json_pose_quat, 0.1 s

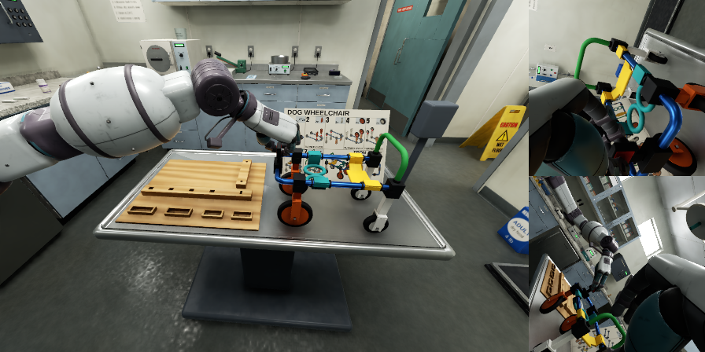R 522 -538 301, 58 47 -67, 3 81 59, 46, tips 21 25 154, 29 91 154, 6 91 154. L 769 -11 245, 62 -8 -78, 9 100 -3, 8, tips 21 -43 153, 33 -71 155, 9 -71 155. Base. Head 3 36. Camera 262 5 512, 81 4 -59, 5 -100 0
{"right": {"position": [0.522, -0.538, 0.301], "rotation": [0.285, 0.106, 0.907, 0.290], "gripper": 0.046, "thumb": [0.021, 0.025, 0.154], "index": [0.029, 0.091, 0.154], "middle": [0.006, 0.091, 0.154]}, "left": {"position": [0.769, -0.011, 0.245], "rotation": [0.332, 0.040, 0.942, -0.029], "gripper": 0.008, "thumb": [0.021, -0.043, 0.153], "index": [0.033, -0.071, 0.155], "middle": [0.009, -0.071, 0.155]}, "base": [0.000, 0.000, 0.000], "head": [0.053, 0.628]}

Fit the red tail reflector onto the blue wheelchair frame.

{"right": {"rotation": [0.284, 0.106, 0.908, 0.290], "index": [0.029, 0.090, 0.154]}, "left": {"position": [0.769, -0.011, 0.239], "rotation": [0.331, 0.040, 0.942, -0.029], "gripper": 0.000, "thumb": [0.022, -0.051, 0.151], "index": [0.033, -0.067, 0.153], "middle": [0.009, -0.067, 0.153]}, "head": [0.050, 0.630]}
